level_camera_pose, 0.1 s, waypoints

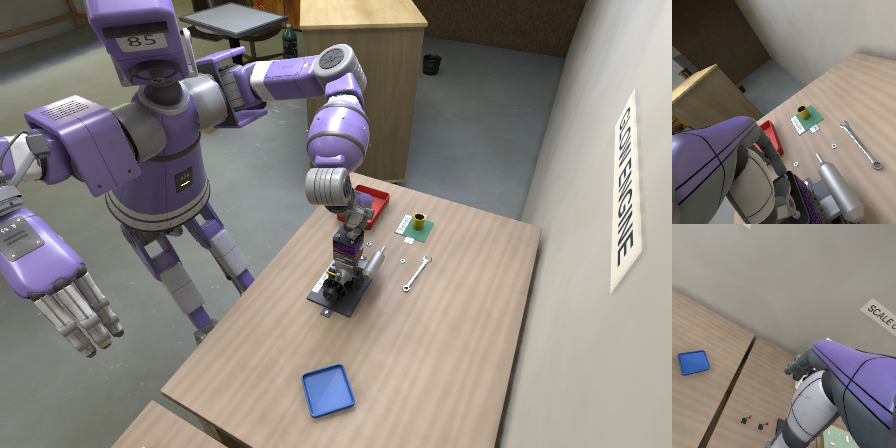R -312 410 299, 0 100 0, 79 0 -61, 96, tips 15 -12 123, 21 106 124, 4 106 125, -13 107 122. L 47 638 668, 1 100 -1, -47 0 -88, 0, tips 17 -36 106, 18 -56 108, 6 -45 63, -10 -43 56. Base. Camera 796, 0 68 74, 100 1 0
R422603325500600500579500439096t500500500i500500500m500500500r500500500 L512660417501600499453500412000t500500500i500500500m500500500r500500500 B500500500

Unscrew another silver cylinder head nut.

L512660417500600499451499413000t500501500i500499500 B500500501
